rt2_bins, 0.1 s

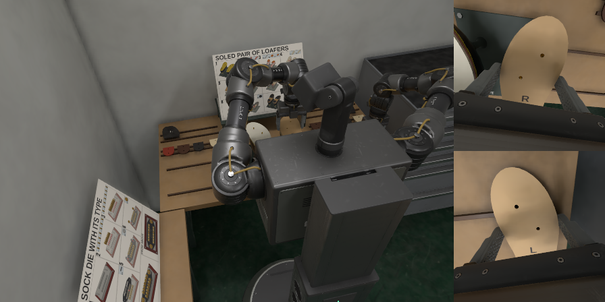R 497 -471 19, 0 0 -100, 10 -99 0, 92. L 513 -76 159, 0 0 -100, -13 -99 0, 92. Base. Camera -488 326 1057, 71 -8 -70, -18 -98 -7

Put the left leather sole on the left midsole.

0 128 129 136 128 128 128 65 128 128 128 128 128 128 10 128 128 128
